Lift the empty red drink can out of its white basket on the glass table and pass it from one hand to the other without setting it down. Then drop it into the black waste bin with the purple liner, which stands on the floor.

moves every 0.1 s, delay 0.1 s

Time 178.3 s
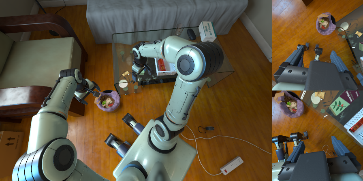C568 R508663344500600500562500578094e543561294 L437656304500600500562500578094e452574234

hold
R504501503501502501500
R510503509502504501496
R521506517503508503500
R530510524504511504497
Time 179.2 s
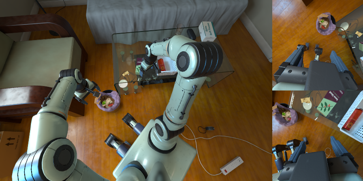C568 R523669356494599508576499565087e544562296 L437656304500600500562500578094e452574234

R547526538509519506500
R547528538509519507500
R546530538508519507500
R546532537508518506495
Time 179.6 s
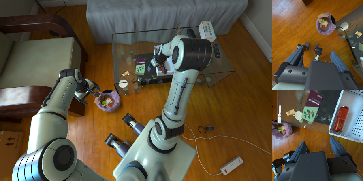C568 R539678369489597520589500546083e543566304 L437656304500600500562500578094e452574234

R545534536509518506500
R544535536509519506500
R541535533509518506500
R537533530508516506496
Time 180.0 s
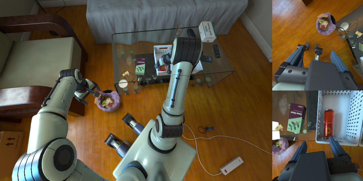C568 R552688380488595530596503529078e545575315 L437656304500600500562500578094e452574234

R529528524506512505500
R522521519504508504500
R512513512
R506507506501502501500
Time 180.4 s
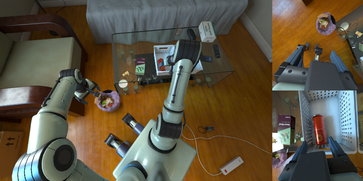C568 R564699389488591539599507513074e551586323 L437656304500600500562500578094e452574234

hold
hold
hold
R500509502500500500497
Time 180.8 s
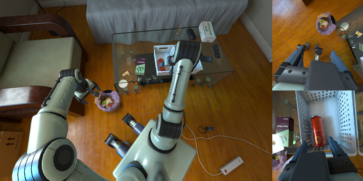C568 R565700390488591540599508512074e553588325 L437656304500600500562500578094e452574234

R501520505499500500500
R500534507
R498542508498501500500
R497542507
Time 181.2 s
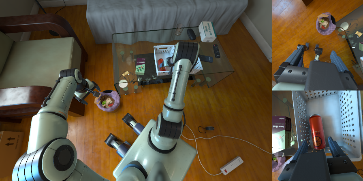C568 R565707391488591539599508512071e554592327 L437656304500600500562500578094e452574234

R497537506499501500497
R497528504
R499519503501500500497
R500510502
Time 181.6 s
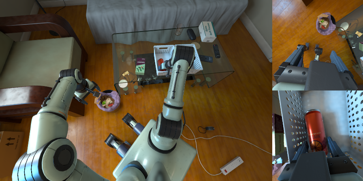C568 R565719393488592538599508511065e555602332 L437656304500600500562500578094e452574234

hold
hold
R500501500500500500497
hold
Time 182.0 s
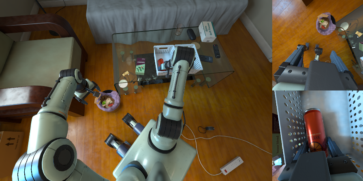C568 R565721394488591539599508511062e557604333 L437656304500600500562500578094e452574234

R500500500499500500497
hold
R499500500500500500497
hold
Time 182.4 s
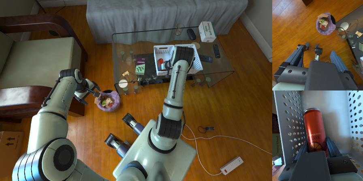C568 R564721394488592538599508511057e556605333 L437656304500600500562500578094e452574234

R500500500500500500497
hold
R500499500
R500492500
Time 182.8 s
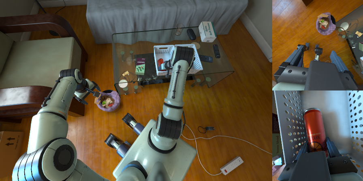C568 R564721394488592538599508511056e556604333 L437656304500600500562500578094e452574234

R500482500
R500469500
R500458500
R500448500
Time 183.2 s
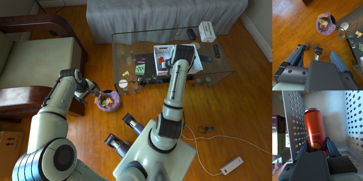C568 R564714394488592538599508511056e555601332 L437656304500600500562500578094e452574234

R499444500
R500450500
R500463499
R501479500
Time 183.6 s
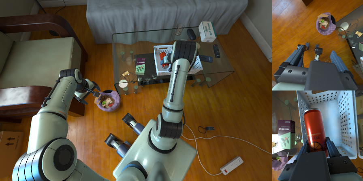C568 R564697394488592538599508511056e550589326 L437656304500600500562500578094e452574234

hold
hold
hold
hold
R494496498501497501500 L499499502502502499500
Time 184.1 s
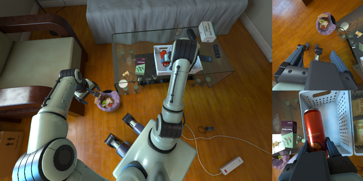C568 R565693394488592538599508511056e549586324 L437656304500600500562500578094e452574234

R488493495502493501500 L498498504504505498500
R480487492503489502500 L497497507507510497500
R475484488504485503500 L496496509509513496500
R468481486505482504500 L495496511511516495500
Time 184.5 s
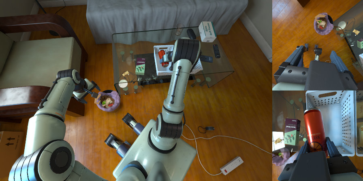C568 R560690392484591539598509520056e549584322 L436656305503600505568494573094e451574233

R464479483505479504500 L495495513512517494500
R461479482506478504500 L495495514513518494500
R460479480506477504500 L496495515513519493500
R460481479506477505500 L497495515514519493500
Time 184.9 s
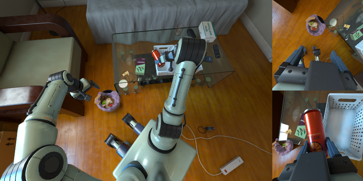C568 R548684387470587539590511543056e549577317 L435654310512598517580480557094e446575230

R459482478505477505500 L497495516514519494500
R459484478505477505500 L498496516514519494500
R459485477505478504500 L499496516513519494500
R459487476506478504500 L501497516513519493500
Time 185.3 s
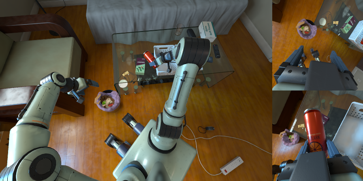C568 R534677379456583535574512566056e548573312 L434653315524593529588467533094e441578229

R459488475505477504500 L502497515513519493500
R459489474504477505500 L505499515514519493500
R459490474502477506500 L506499515514519494500
R459493472501478507500 L508501514514519494500
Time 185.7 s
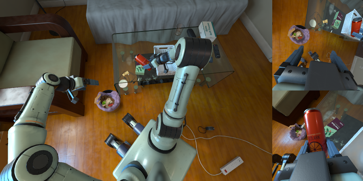C568 R520673371444578526553511584056e547570309 L435652320539585535590456507094e435583230

R459494472499478507500 L509501513513519494497
R459495471499477507500 L510502512513518493500
R460496471498477507500 L511503511513519493500
R461498470498477507500 L512503509514519493497
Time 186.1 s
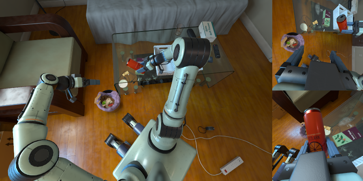C568 R506671361433573509528514595056e545570309 L438652325553576538585451480091e431591233

R461499470498478507500 L513504508514519494495
R462501469498478507500 L514504507514518494500
R462502469499477507500 L514504506513518494497
R463504468498477507500 L514504505513519493500
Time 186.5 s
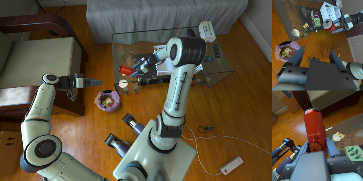C568 R493671351427568489501518598056e544572312 L442653327567565536574450454083e427600236

R464504469499478508500 L514504504513519493497
R467505471498479507500 L513505502512518494500
R471505474499481506500 L512504502511515494497
R477504480499485505500 L509503501509512496500
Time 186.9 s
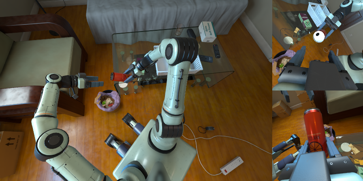C568 R481673341427561469474518595056e541576317 L447655328578555529557454433077e427610241

R483503485499490503500 L507502501506509497500
R491502491499494502500 L504501500504505498500
hold
hold
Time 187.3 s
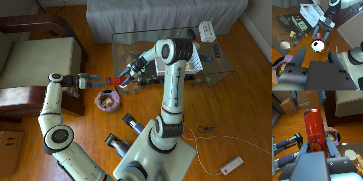C568 R475674336429558459462518591056e539580320 L449655329583550525549457424077e428616245

R500500500 L500501500500500500500
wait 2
L509505503500500501497
L518510505
L527516508
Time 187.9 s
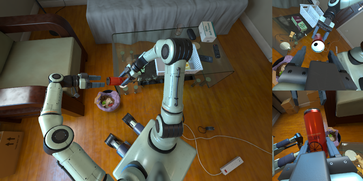C568 R475674336429558459462518591056e539580320 L450656329583550525549457424077e428616245

L529518508500500500497
L526516508
L520511506500500500497
L511506503
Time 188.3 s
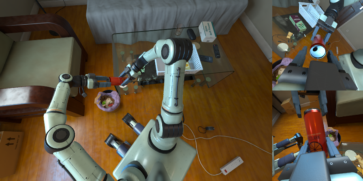C568 R475674336429558459462518591056e539580320 L459662331583550525549457424071e428616246

L505503501500500501497
L501501500
L500500500500500500497
hold
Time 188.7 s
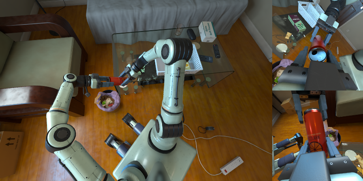C568 R475674336429558459462518591056e539580320 L462663332583551524549458424065e429616247

L499500500500500500497
hold
L500500500500500500497
hold
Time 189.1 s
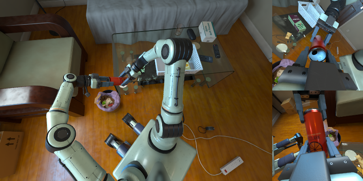C568 R475674336429558459462518591056e539580320 L462663332583551525549458424059e429616247

L500500500500500500497
hold
hold
hold
R500500500501500500529
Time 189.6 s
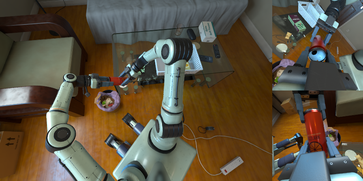C568 R475674336429558459462518591056e539580320 L462663332583551524549458424056e429616247

hold
hold
R500500500500500500500
R503497502
R510492506
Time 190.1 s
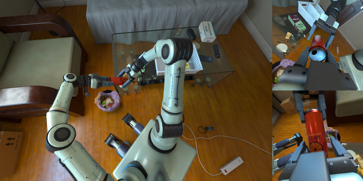C568 R475674336429558460462517591085e539580320 L462663332583551524549458424056e429616247

R519484512 L497503499500499500500
R529476517 L491509496500498501500
R534472519 L482519492502495502500
R534472520 L475530487504492504500
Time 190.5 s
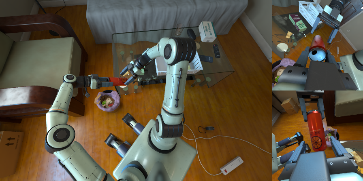C568 R482668340429558460462517591085e540578318 L460665332582551526550458424056e428616246

R529476517 L470541483505489505500
R522481513 L467549481506486507500
R515488508 L465555480507484508500
L466558480508483509500
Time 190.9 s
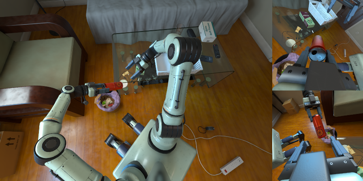C568 R492660345429558460462517591085e543575315 L450679326574554539562466429056e421617237

L467560481508483509500
L468561483507483509500
R500500500 L470562485507483508500
L471564488507483508500
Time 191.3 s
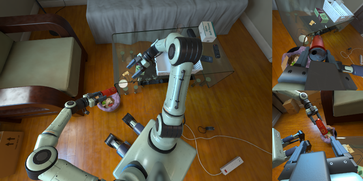C568 R493659346429558460462517591085e543575315 L439699320559556558578479441056e413623226

L473565491508483508500
L476566497508483509500
L481563504507484508500
L487558512506485508500
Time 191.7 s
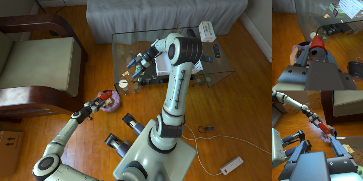C568 R493659346429558460462517591085e543575315 L430721318541555573590492456056e409641216

L494547517505489506500
L500534519503493504500
L502520515
L502509510
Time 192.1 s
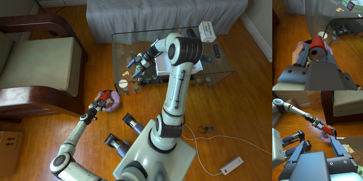C568 R493659346429558460462517591085e543575315 L428737323528553580594500467056e413660215

hold
hold
hold
hold
L500500500500500500532
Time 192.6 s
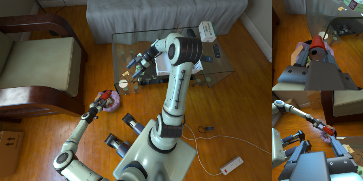C568 R493659346429558460462517591085e543575315 L428738325527553580595500468056e414662218

hold
hold
hold
L499496496
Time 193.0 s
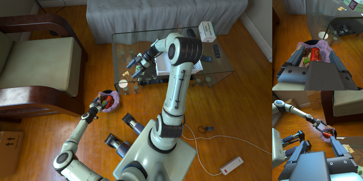C568 R493659346429558460462517591085e543575315 L428738325527553580595500468088e414662218

L497490490
L493480481
L490471472
L487463463
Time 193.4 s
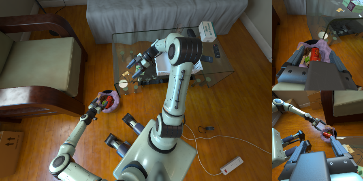C568 R493659346429558460462517591085e543575315 L427734321527553580595500468088e412660215

L485457456
L486458457
L489465465
L493477477
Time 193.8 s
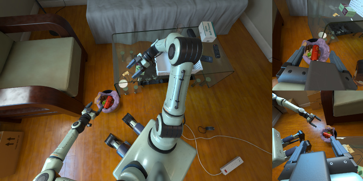C568 R493659346429558460462517591085e543575315 L422720307527554580595500468088e406647201

L497488488
hold
hold
hold
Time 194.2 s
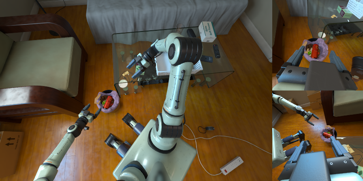C568 R493659346429558460462517591085e543575315 L421716303527553580595500468088e405641195

hold
hold
hold
hold
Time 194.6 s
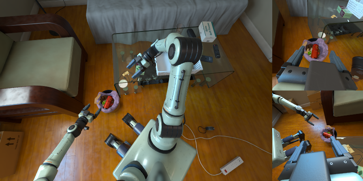C568 R493659346429558460462517591085e543575315 L421716303527553580595500468088e405641195

hold
hold
hold
hold
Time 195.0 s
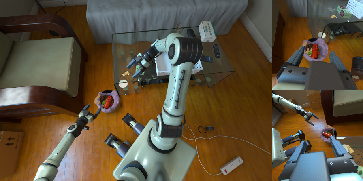C568 R493659346429558460462517591085e543575315 L421716303527553580595500468088e405641195

done
